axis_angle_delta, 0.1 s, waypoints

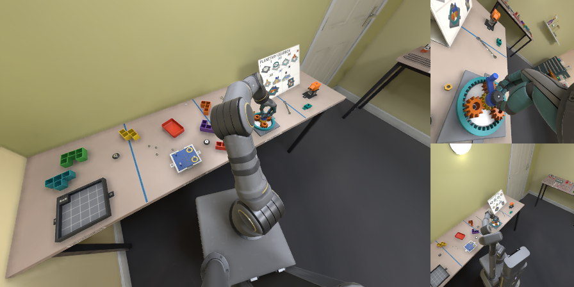R 478 -228 66, 0 0 -100, -18 -98 0, 14, tips 3 27 102, 21 53 105, 6 55 105. Base. Camera 10 142 586, 55 -13 -82, -23 -97 0

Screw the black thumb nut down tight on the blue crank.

position: -0.1 0.1 0.1; rotation: 0.09 0.09 -0.99 2.0; gripper: 0.0; thumb: 2.1 3.4 -2.0; index: -0.4 -1.6 -0.7; middle: -0.2 -1.9 -1.0
base: 0.0 0.1 0.0
